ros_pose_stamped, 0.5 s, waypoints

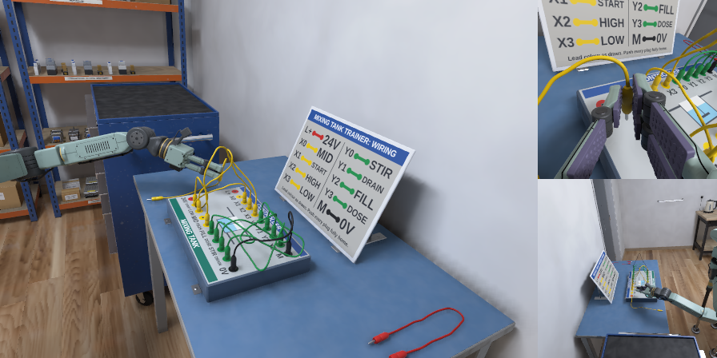R 822 -126 129, 54 -78 -31, -76 -61 20, 11. Base. Camera 235 -882 560, 67 61 -43, 70 -72 6
pose: {position: {x: 0.8216, y: -0.1257, z: 0.1289}, orientation: {x: 0.755, y: -0.295, z: 0.487, w: 0.325}}
gripper: {position: 0.0107}
base: {forward: 0.0000, left: 0.0000, turn_left: 0.000}

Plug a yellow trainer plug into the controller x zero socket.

pose: {position: {x: 0.8535, y: -0.1763, z: 0.1025}, orientation: {x: 0.690, y: -0.350, z: 0.563, w: 0.292}}
gripper: {position: 0.0000}
base: {forward: 0.0005, left: -0.0002, turn_left: 0.000}
